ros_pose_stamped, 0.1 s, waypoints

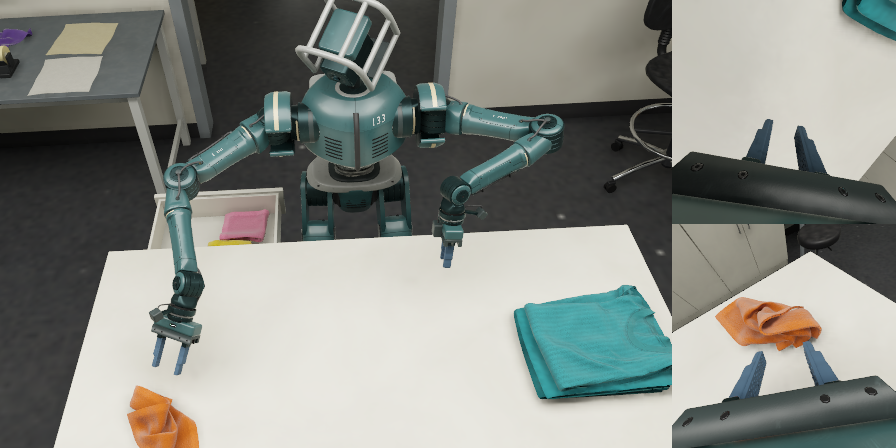R 658 -506 893, 65 -31 -69, -42 -91 1, 52. L 397 220 931, 26 -8 -96, 97 0 26, 31. Base. Camera 1572 -74 2281, -70 0 -71, 4 100 -4
right_pose: {position: {x: 0.6584, y: -0.5062, z: 0.8935}, orientation: {x: 0.899, y: -0.198, z: 0.381, w: 0.090}}
right_gripper: {position: 0.0525}
left_pose: {position: {x: 0.3969, y: 0.2203, z: 0.9314}, orientation: {x: 0.704, y: 0.696, z: 0.064, w: 0.122}}
left_gripper: {position: 0.0312}
base: {forward: 0.0000, left: 0.0000, turn_left: 0.000}

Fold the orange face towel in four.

right_pose: {position: {x: 0.6803, y: -0.5240, z: 0.8819}, orientation: {x: 0.898, y: -0.203, z: 0.379, w: 0.091}}
left_pose: {position: {x: 0.3968, y: 0.2201, z: 0.9311}, orientation: {x: 0.704, y: 0.695, z: 0.068, w: 0.126}}
base: {forward: 0.0003, left: 0.0000, turn_left: 0.000}
